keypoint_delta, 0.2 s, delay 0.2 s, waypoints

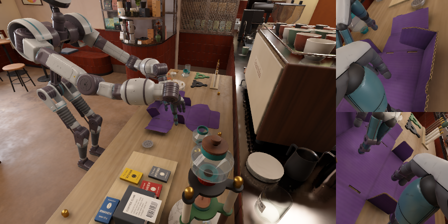R 79 631 873, 20 98 -6, 30 0 95, 119, tips 22 -14 152, 34 129 154, 9 130 155. L -21 657 1039, 1 100 0, -39 0 92, 49, tips 21 -10 153, 21 -106 155, 8 -54 93. Base. Camera 693, 1 57 82, 100 -1 0

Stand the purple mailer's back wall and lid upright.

R500510500500500500500500500t500500500i500500500m500500500 L500502500498500504502500496t500500500i500500500m500500500 B500500500
